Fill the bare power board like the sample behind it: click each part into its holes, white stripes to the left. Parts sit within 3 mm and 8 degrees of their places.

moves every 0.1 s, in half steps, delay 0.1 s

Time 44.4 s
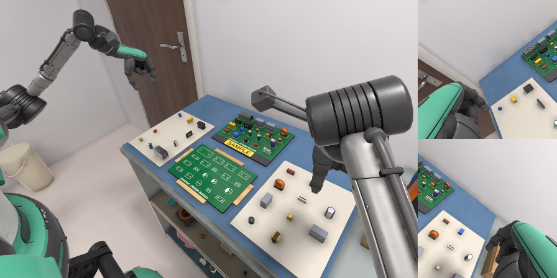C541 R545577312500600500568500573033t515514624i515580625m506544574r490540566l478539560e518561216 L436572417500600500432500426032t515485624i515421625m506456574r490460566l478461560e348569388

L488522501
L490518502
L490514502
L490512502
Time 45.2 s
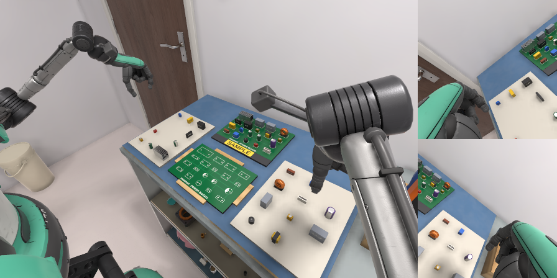C541 R545577312500600500568500573033t515514624i515580625m506544574r490540566l478539560e518561216 L432577417500600500432500427032t515485624i515421625m506456574r490460566l478461560e341568385

hold
hold
hold
R500504500e500510500 L500504500
R500520500499500502500e504532506 L502520501e507526504
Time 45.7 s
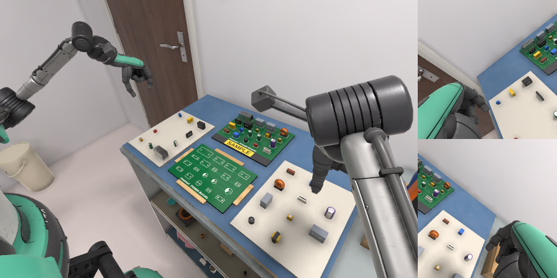C541 R545577312500600500568500573033t515514624i515580625m506544574r490540566l478539560e518562216 L432578417500600500432500427032t515485624i515421625m506456574r490460566l478461560e341569385

R502540501e505556512 L504538502499500502500e513552506
R503556504e506568510 L504556502e512566508
R503558504e506568505 L504558502e506564505
R500550500e506562505 L500550500e505560507
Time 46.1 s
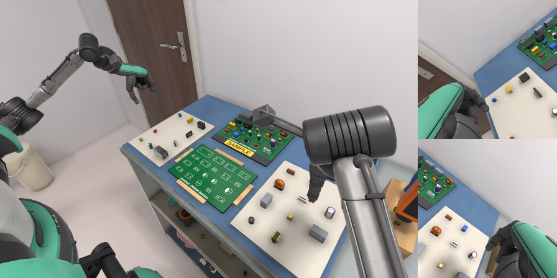C541 R545588312499600499568501573033t515514624i515580625m506544574r490540566l478539560e519574218 L432589418499600499432499427032t515485624i515421625m506456574r490460566l478461560e343580386

R499538497e508558506 L498538499e506554510
R499536497e510558507 L496536498e508554511
R499530497e512562513 L498528499e512556513
R499512497e511550514 L499510497501500498500e514544512
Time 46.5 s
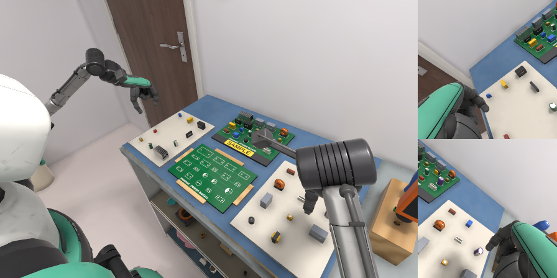C541 R545596312500600499568501573033t515514624i515580625m506544574r490540566l478539560e521587219 L432596418499600500432499427032t515485624i515421625m506456574r490460566l478461560e344592388

R496496498503500499500e505526512
L496494498
R497498496500500500500
hold
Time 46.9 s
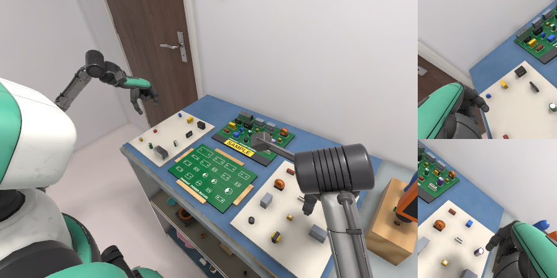C541 R545595312500600501568499573033t515514624i515580625m506544574r490540566l478539560e522590220 L432595417500600500432500427032t515485624i515421625m506456574r490460566l478461560e345594389

R502504501t500501500 Lt500499500
R491502504t500505500i500495500 L494504499t500495500i500505500
R476502508 L484506496
R453516512t500505500 L472520493t500495500i500505500
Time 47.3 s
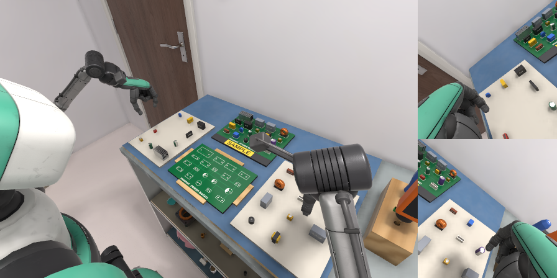C541 R543596312500600500568500573028t515517624i515576625m506544574r490540566l478539560e522590221 L431596417500600500432500427027t515482624i515424625m506456574r490460566l478461560e343594388

R436538520t500502500 L465542489t500496500i500505500e438492467
R427562521 L462564486t500496500e449528459
R427580521498502499500t500501500i500498500 L464580487t500498500e469570451
R431588521t500506499i500493499m500500498r500500498l501500498 L465586489t500493499i500507499m500500498r500500498l501500498e479586445
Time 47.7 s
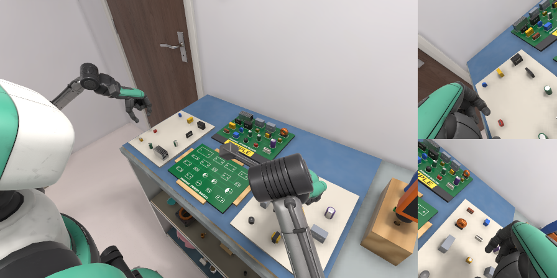C541 R529608316500600499569500573025t515519624i515575625m506544574r490540566l478539560e521594221 L423608415500600500432500427020t515478624i515429625m506456574r490460566l478461560e333599380

R435588519t500501500i500500501m500499500r500500499l501500500 L466582492t500499500i500501500m500501500r499500500l501500500
R441578515t500505500i500496500m500500499l500500499 L470570492499498502500t500495499i500505499m500500499r500500499l500500499
R456552512t500498501i500502501m500500501r500500501l500500501 L479546492t500502500i500498500m500500501r500500501l500500501
R471528508 L487526496
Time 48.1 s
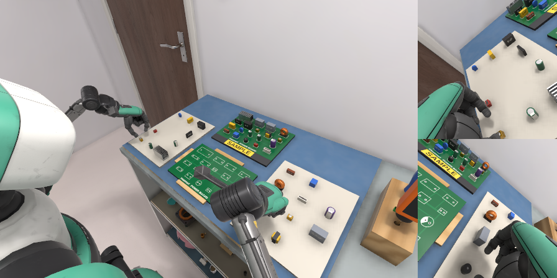C541 R517623320501600499569500573019t515523624i515571625m506543573r490540565l479539559e520601223 L417622413500600500433500426014t515474624i515432625m506457573r490460565l479461559e330612370

Rt500497500 Li500497501
R497502501
hold
R500500500
R500504500 L498504499
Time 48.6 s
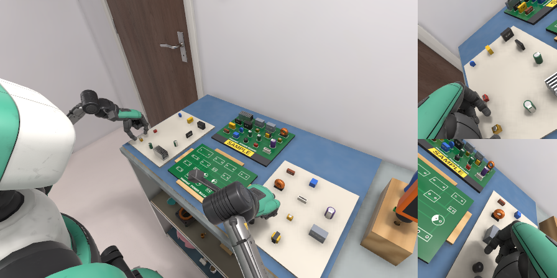C541 R516624320500600499569500573023t515520624i515573626m506543574r490540566l479539560e519602224 L416623413499600500432499426019t515477624i515429626m506457574r490460566l479461560e329613368

R501512498 L496512498502500501500
R502516496 L496518498
R501516498 L498518499
R500516500 L500516500
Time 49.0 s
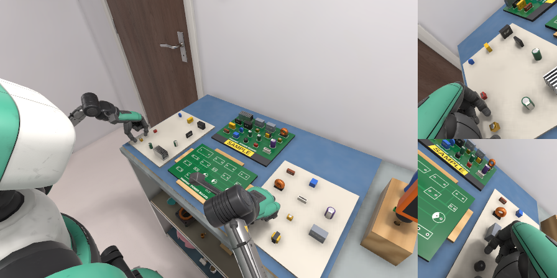C541 R516627320500600499569500573023t515520624i515573626m506543574r490540566l479539560e519602222 L416626413499600501432500426019t515477624i515429626m506457574r490460566l479461560e329614367

R500516500 L500516500
R500512500 L500514500500498500500
hold
L500510500499500502500
